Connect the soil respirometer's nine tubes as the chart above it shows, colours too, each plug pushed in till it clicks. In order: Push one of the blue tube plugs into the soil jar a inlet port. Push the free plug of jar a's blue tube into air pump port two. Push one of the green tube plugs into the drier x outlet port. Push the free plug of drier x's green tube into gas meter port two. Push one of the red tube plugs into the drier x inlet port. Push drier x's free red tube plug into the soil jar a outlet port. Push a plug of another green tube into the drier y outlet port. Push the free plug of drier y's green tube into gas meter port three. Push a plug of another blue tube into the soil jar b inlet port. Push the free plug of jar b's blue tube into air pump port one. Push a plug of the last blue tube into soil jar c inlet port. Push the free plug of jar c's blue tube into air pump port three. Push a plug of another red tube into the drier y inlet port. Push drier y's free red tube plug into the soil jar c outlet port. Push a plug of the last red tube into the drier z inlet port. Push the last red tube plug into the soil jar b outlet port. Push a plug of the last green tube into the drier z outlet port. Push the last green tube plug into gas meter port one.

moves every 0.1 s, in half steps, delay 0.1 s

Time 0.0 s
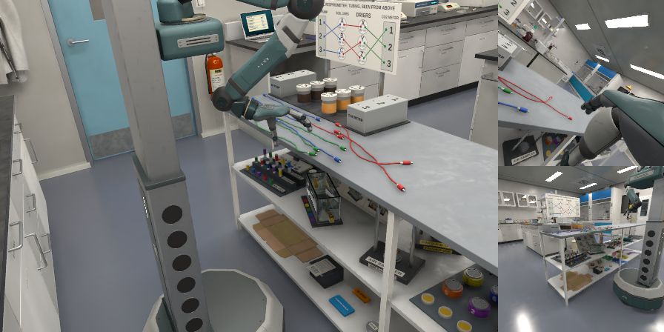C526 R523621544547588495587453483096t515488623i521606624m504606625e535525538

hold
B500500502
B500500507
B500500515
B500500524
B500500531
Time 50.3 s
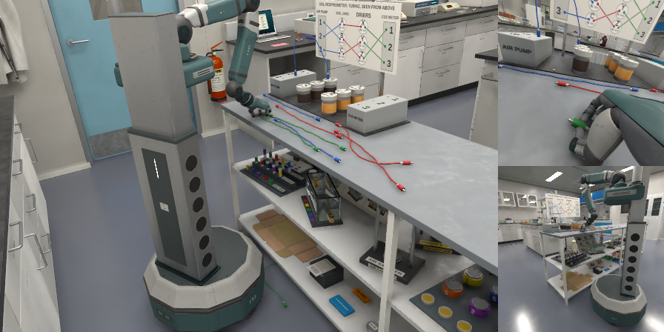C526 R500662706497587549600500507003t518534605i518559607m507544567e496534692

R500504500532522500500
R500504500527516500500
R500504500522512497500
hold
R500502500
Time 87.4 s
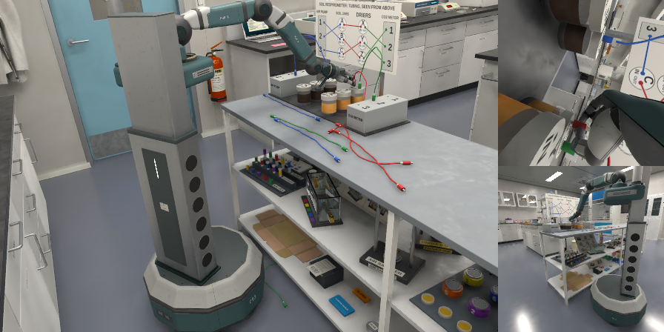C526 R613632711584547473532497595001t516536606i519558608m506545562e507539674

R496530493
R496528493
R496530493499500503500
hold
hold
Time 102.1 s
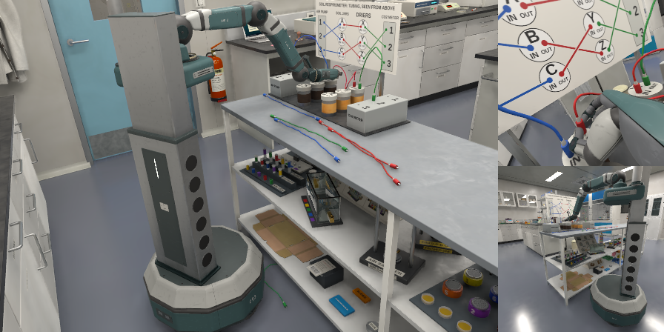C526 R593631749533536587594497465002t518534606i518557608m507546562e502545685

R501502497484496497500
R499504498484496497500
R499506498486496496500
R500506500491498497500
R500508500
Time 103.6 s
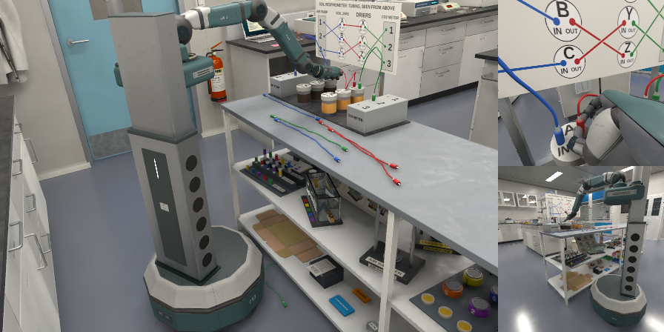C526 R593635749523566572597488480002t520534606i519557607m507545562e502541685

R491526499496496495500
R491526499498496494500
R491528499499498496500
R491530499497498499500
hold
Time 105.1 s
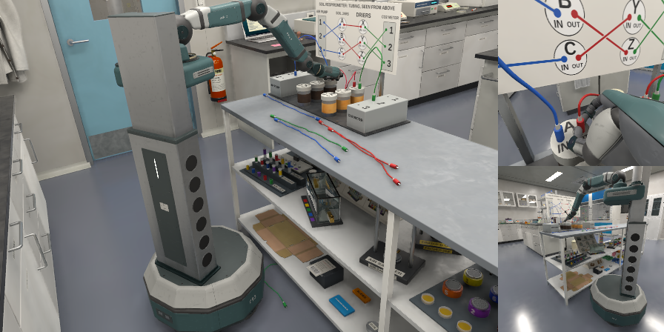C526 R592636748520568570598493479004t520534606i518560607m507545562e502540685

Rt500498500i500502500m500500501
Rt499499500i500502500m500499506
R499498498t498499500m500500507
R496488489t498499500m500500506
R492476475500502500500t498499500m500500506
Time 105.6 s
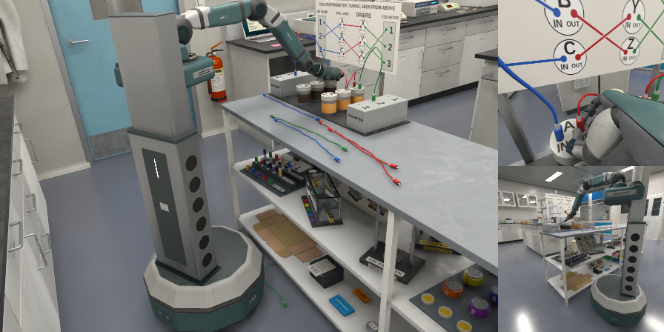C526 R592636748520568570598494479009t519530606i518564607m507544568e502540685

R482462464500502500500m500499505
R475446462497502499500
R477420474487496498500
R484396488479488498500
R481386493470482497500
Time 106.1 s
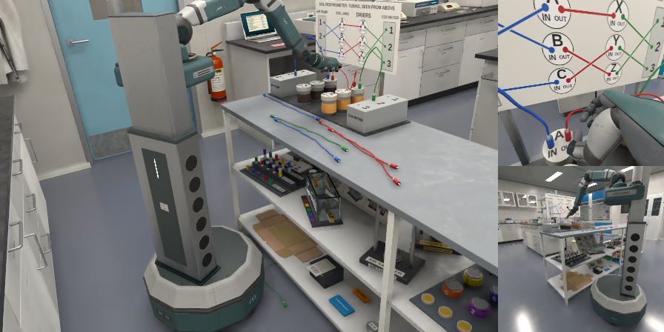C526 R588620740520572566598491480009t518530606i518564607m507543574e500523681

R469398489463476497500
R441438473461474496500
R413484458461472496500
R400518450463472497500
R397538447468476500500
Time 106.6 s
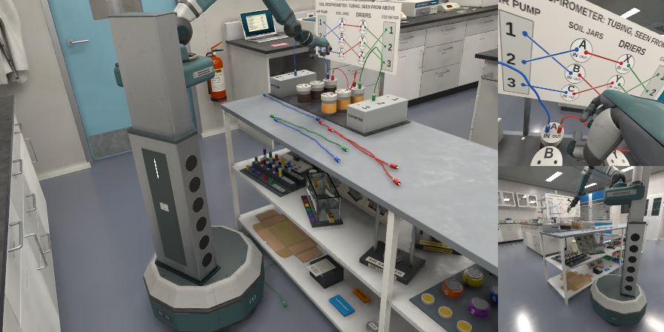C526 R575604732512588545599484504009t518530606i518565607m507543574e489499675

R397548447470476499500
R399550446472476498500
R402550447473476500500
R404550449473476500500
R408554449475476500500
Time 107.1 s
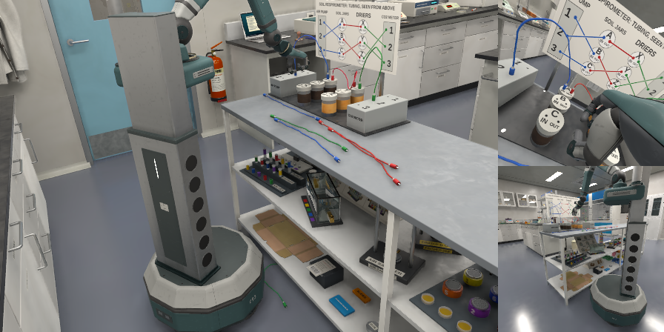C526 R545617715507598519594487533009t518530606i518565607m507543574e483491673

R416556453477478499500
R426558458479480500500
R436558464484482501500
R448560468485484500500
R457560472487486500500
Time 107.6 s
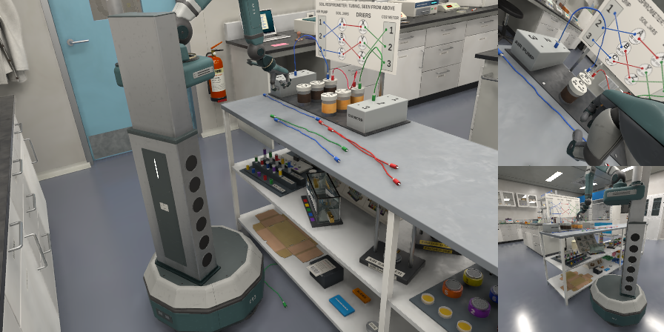C526 R525633702506600502585494552009t518530606i518565607m507543574e485494675

R467558475490488501500
R472554479492490501500
R478550484494492500500
R484544488494494500500
R489538493496496501500
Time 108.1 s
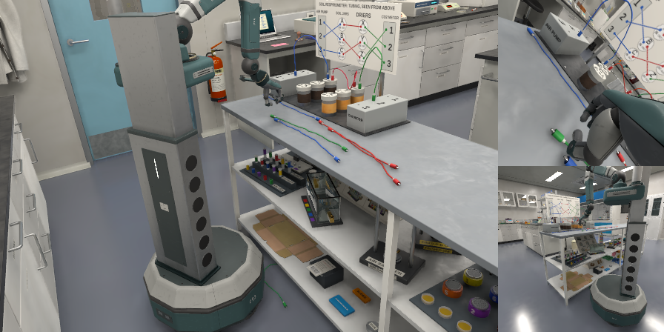C526 R517648696506600493580499560009t518530606i518565607m507543574e492506679

R494532495
R497524499
R500518500
hold
R499502498
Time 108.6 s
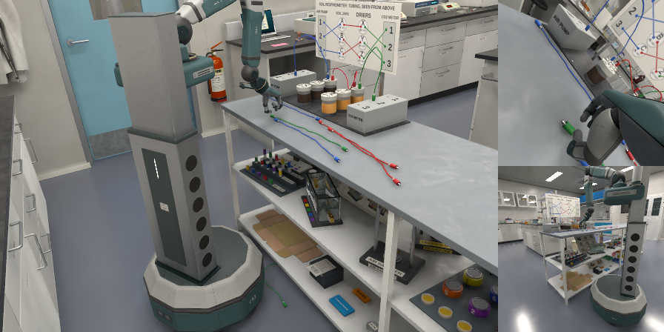C526 R516655695506599492579500561009t518530606i518565607m507543574e496514681

hold
R500500500
R500502500
R500510500
R499516498
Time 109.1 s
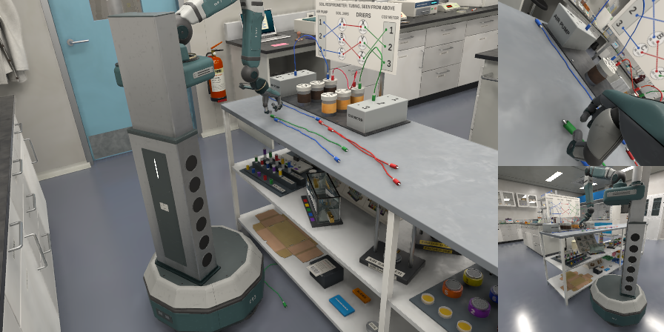C526 R515655695506599492579500561009t518530606i518565607m507543574e496514681

R501520497
R502522499
R500518500
R498516501
R500512500
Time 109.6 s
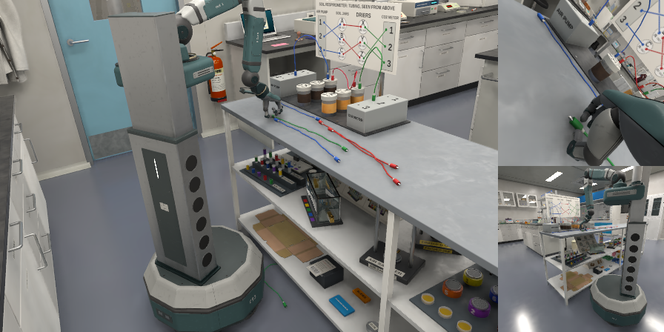C526 R515661695506599492579500561009t518530606i518565607m507543574e498519682

R500508500t499505500i500496500
hold
R500502500t500504500i500496500
Ri500496501
Rt500497500i500500501
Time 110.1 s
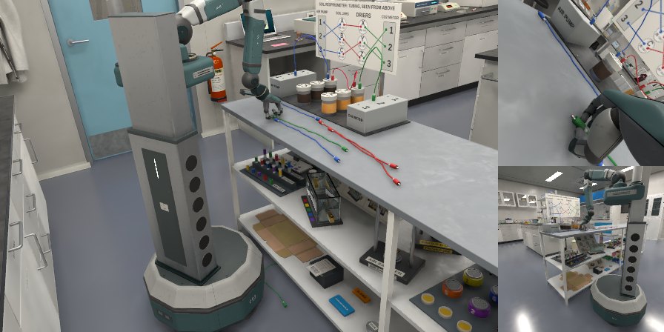C526 R516662695506599492579500561003t517534606i518561607m507543574e499521682

R499502498t500499499i500499499m500500499
Rm500500497
R499496498503506503500t500502499i500498499
R499488498508514506500i500498500m500500497
R502484499513522508500m500500497
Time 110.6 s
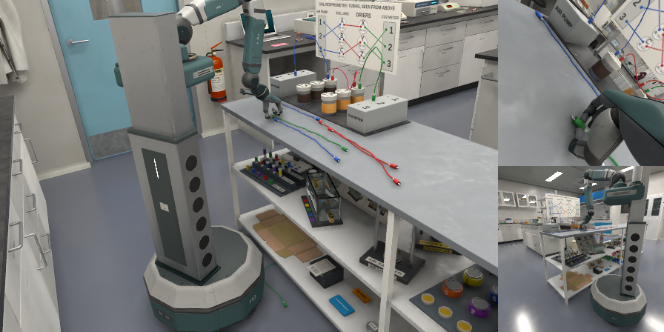C526 R515661695504600494581500558003t517533606i518560607m507543571e499521682

R505484503518530511500m500500497
R508488506523534512500t500502500i500498500
R509494508524536511500
R509500508526536509500
R508506506527536506500t501502499i501497499m500501499
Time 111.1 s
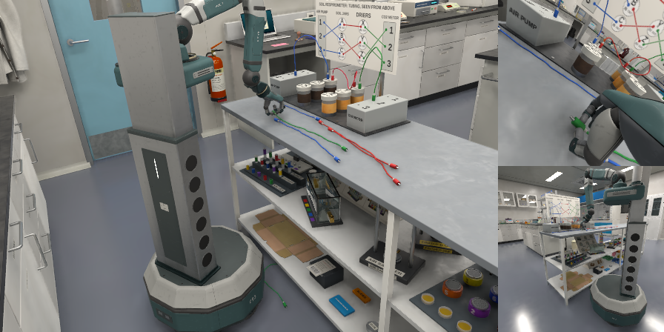C526 R517658697495599513595500531003t517534606i518559608m507543568e499518680

R506510505529534506500
R503512501528534504500
R500514500530534503500
R497514499534532500500
R497512499535530497500
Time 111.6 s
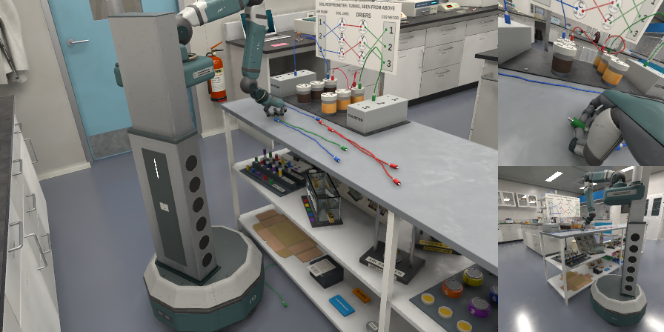C526 R518661699500591541600500499003t518534606i519558608m507544567e501526681

R499508498534528495500
R499504498534526495500i500498499
R499504498534522494500t500502500
R498504501529516493500
R498502501521510493500
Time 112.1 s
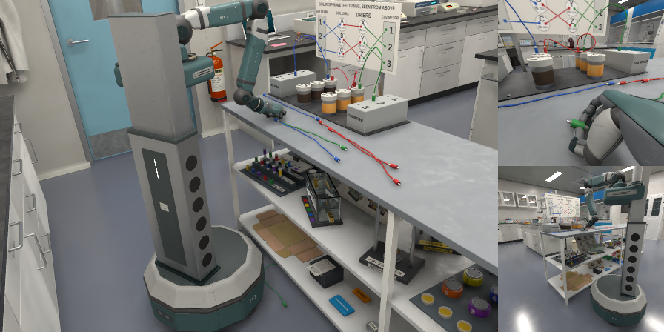C526 R518662699516574565597500476003t518534606i519559607m507544567e504539682

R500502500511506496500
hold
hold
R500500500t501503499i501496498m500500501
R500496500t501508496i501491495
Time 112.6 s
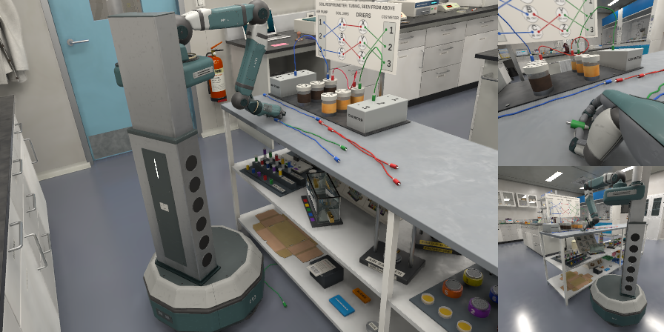C526 R518661700521568570596500472003t517534606i519559608m507544567e504544682

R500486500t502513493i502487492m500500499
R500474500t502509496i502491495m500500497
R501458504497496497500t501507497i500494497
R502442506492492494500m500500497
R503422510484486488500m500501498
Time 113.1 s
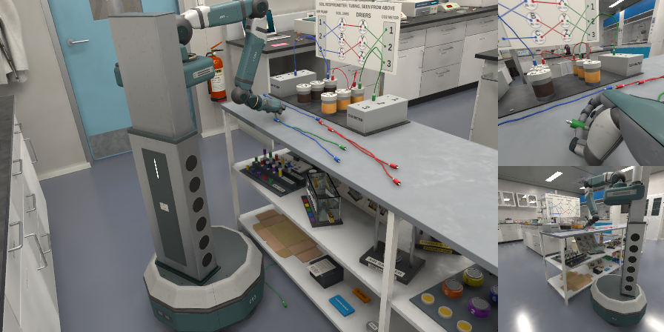C526 R518654700520569569596498474002t517534606i519557607m507544565e504538682

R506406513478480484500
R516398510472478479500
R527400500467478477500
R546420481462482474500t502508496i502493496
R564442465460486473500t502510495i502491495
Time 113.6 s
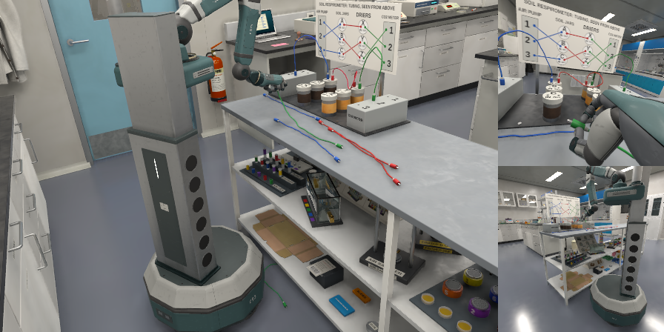C526 R523629700523581554597477495002t517534606i519557607m507545563e496510677

R579464450461492475500t501508496i501493496m500500499
R588478441459494475500t501510495i501491495
R592488433457494476500t501512494i501490494
R593494429455496478500t501513493i502489493
R595498428454496481500t502515492i503487492
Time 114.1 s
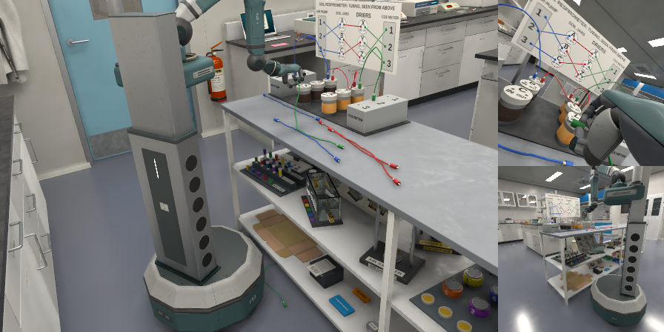C526 R546622684540589522589457515002t518535606i518557607m507545562e495500664

R595496428454494481500
R590496432455494483500
R586496435455494485500
R583496444456492487500
R581498458454488487500
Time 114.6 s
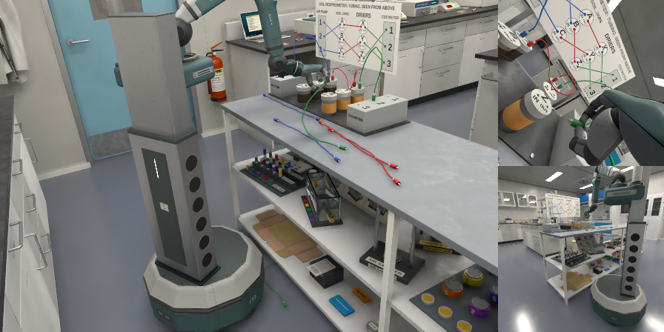C526 R572621665553584488580455540001t518535606i519557607m507545562e499503654

R572500477454484487500
R566500496456482487500
R555500520458478486500
R547502542458476486500
R535504558463476489500
